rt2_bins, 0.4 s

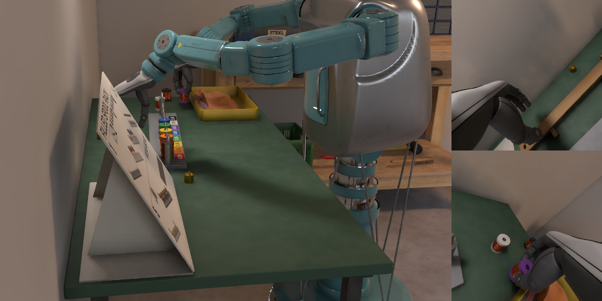R 480 -367 62, 3 -6 -100, 44 -90 7, 27, tips 15 25 124, 21 66 125, 4 69 125. L 671 109 105, 3 0 -100, -99 10 -3, 48, tips 15 -16 125, 22 -78 125, 4 -78 126. Base. Camera 690 1512 535, -18 -92 -34, -98 18 3

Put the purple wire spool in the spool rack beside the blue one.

0 133 146 166 128 128 149 223 129 131 127 128 126 127 128 126 128 128 128 128 128 128 128 128 128 128 128 128 128 128 128 128 128 128 128 128
